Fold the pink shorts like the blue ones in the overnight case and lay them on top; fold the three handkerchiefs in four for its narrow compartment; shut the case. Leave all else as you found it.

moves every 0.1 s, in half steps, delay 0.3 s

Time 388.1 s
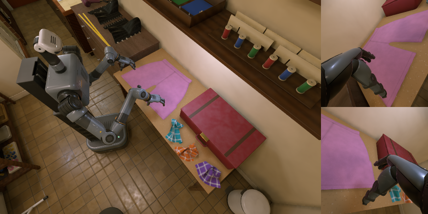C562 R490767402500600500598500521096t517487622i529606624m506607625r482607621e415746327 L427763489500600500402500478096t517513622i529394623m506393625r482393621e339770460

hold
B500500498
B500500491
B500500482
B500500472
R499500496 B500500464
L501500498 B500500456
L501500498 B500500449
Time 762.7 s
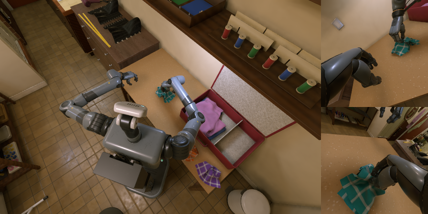C562 R512788445500600500410500544000t518540622i524557622m506548625r486543556e558731352 L444757450514598512427518435034t517479624i526428625m506428624r487460567e357718364

R501470498
R499470498
R499472498
R499472498
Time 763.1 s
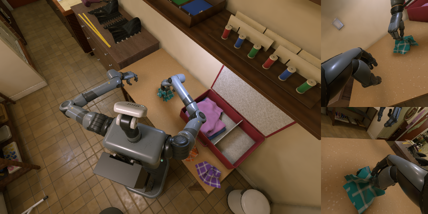C562 R512782445500600500410500544000t518540622i524557622m506548625r486543556e560730352 L444757450514598512427518435034t517479624i526428625m506428624r487460567e357718364

R499472498
R499472496
R499472496
R501472498
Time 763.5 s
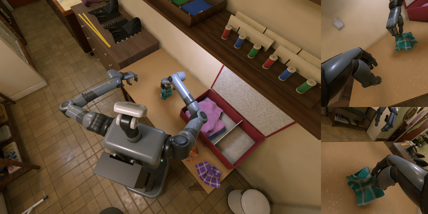C562 R512776444500600500410500544000t518540622i524557622m506548625r486543556e562728352 L444757450514598512427518435034t517479624i526428625m506428624r487460567e357718364

R501472498
R501478498
R500490500
hold
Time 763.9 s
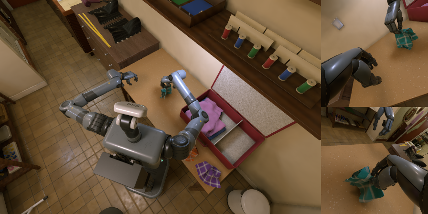C562 R511770444500600500410500544000t518540622i524557622m506548625r486543556e563726352 L444757450514598512427518435034t517479624i526428625m506428624r487460567e357718364

hold
hold
hold
hold
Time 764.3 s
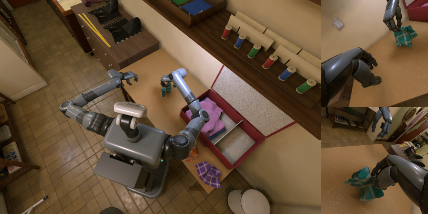C562 R511767444500600500410500544000t518540622i524557622m506548625r486543556e564725353 L444757450514598512427518435034t517479624i526428625m506428624r487460567e357718364

hold
hold
hold
hold
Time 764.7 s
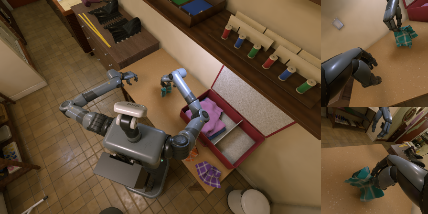C562 R511767444500600500410500544000t518540622i524557622m506548625r486543556e564725353 L444757450514598512427518435034t517479624i526428625m506428624r487460567e357718364

hold
hold
hold
hold
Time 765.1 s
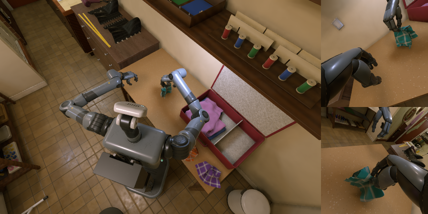C562 R511767444500600500410500544000t518540622i524557622m506548625r486543556e564725353 L444757450514598512427518435034t517479624i526428625m506428624r487460567e357718364

hold
hold
hold
hold
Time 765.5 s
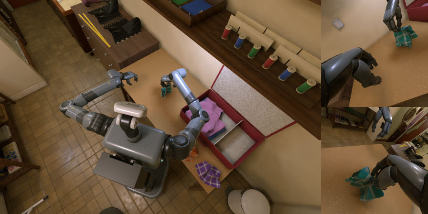C562 R511767444500600500410500544000t518540622i524557622m506548625r486543556e564725353 L444757450514598512427518435034t517479624i526428625m506428624r487460567e357718364

R514474487500508500500e525490486
R528450475500518500500
R534442470500522500500
R534444470500520500500
R533444472500520500500
R533444472498520499500
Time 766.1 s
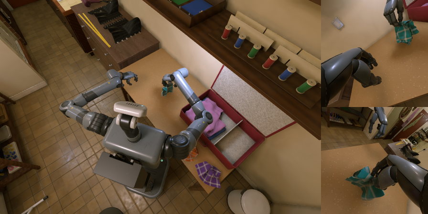C562 R515760440500600500414500552000t518540622i524557622m506548625r486543556e568724350 L444758450514598512427518435034t517479624i526428625m506428624r487460567e357718364

R533444472498520499500
R534448470500520500500
R545468461500522500500
R556488452498524499500
